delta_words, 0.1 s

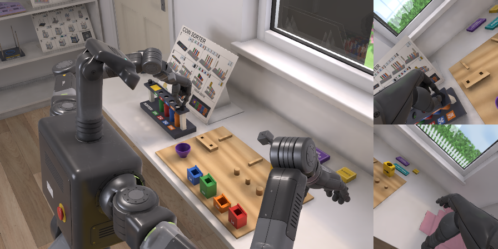R 269 712 740, 0 100 0, 85 0 53, 96, tips 15 -12 123, 21 106 124, 4 106 125, -13 107 122, -28 104 102. L -42 842 1432, 0 100 1, -85 0 -53, 0, tips 15 -37 123, 16 -55 125, 7 -43 71, -10 -41 63, -22 -40 57. Base. Camera 985, -2 55 84, 100 3 0

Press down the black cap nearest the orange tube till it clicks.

R right 0 tipaway 0 L right 2 up 19 near 6 open 3t500506501i499493501m500500500r500500500l501500500 B500500500
